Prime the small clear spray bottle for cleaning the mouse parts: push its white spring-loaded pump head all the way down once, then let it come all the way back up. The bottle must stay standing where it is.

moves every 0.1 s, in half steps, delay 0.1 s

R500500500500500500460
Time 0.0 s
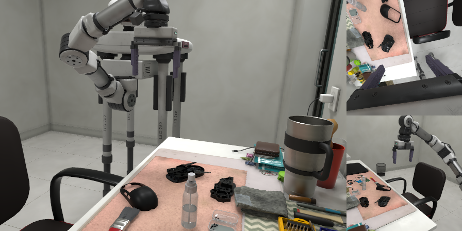C514 R486518432499600500405499530110e417501471

R504502489498500499460
R508506471496500499460
R517510445492500497500
R524514424489500496500
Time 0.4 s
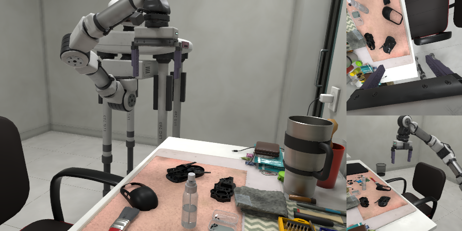C514 R488519428500600499405500530105e418502470

R530516407485500495460
R532520395483500494460
R535522387484500492460
R536524385482500492460
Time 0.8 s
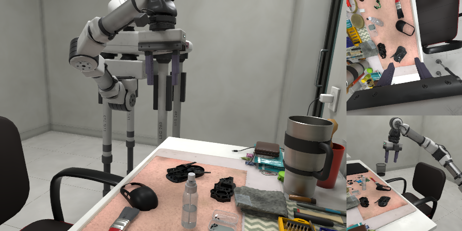C514 R494522409503599490405506530047e427504466

R535524387481500493460
R535528387481500493500
R535534387481500493500
R534540389481500493500
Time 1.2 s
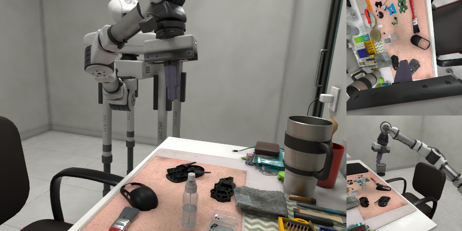C514 R501528387508597479405514528000e440509461

R532544401483500494500
R528546419485500495500
R519544439487500495500
R513538456489500496500
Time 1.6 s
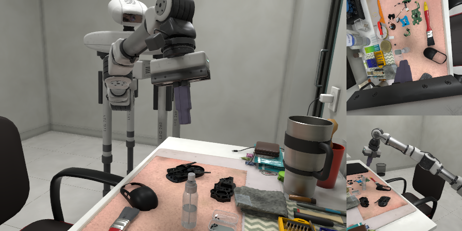C514 R506537369512594469406520526000e455516459

R508530471
R508522484494500498500
R505512493
R499506496
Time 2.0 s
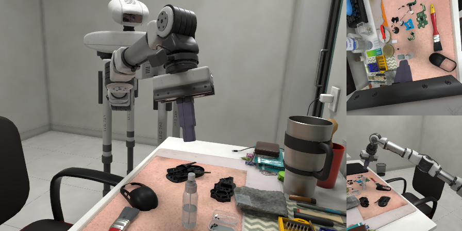C514 R508542364513593465406523525000e457520457

hold
hold
R500500500
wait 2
R503510499
R505522498
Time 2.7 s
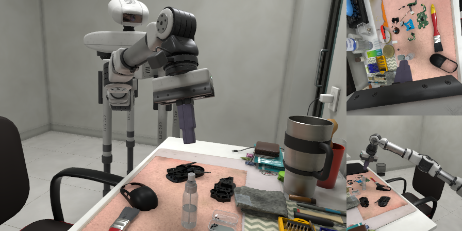C514 R508543364513592464406523525000e456520457

R506534496
R506538494
R506538496
R503536497
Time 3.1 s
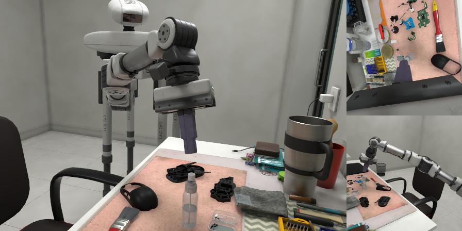C514 R509549363513592464406523525000e454523456

R501530498
R501524498
R502520501
R500520500
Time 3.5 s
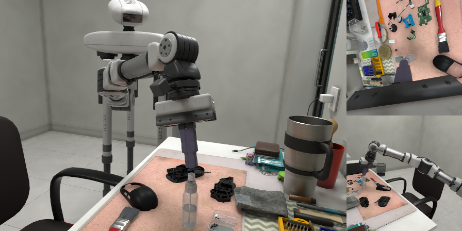C514 R510555362513592464406523525000e452525454

R500520500
R501522498
R501528498
R501534496
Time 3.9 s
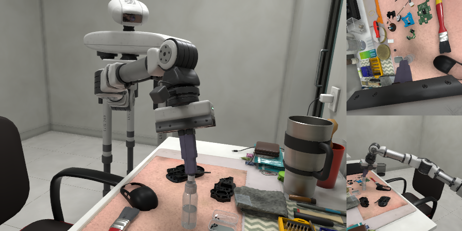C514 R510558363514592464406524525000e450527454

R501534498
R501536496
hold
hold
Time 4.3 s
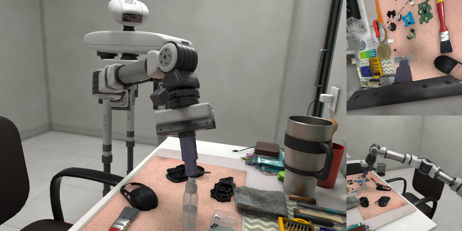C514 R510559363514592463406524525000e448527453

hold
R499540496
R499546496
hold
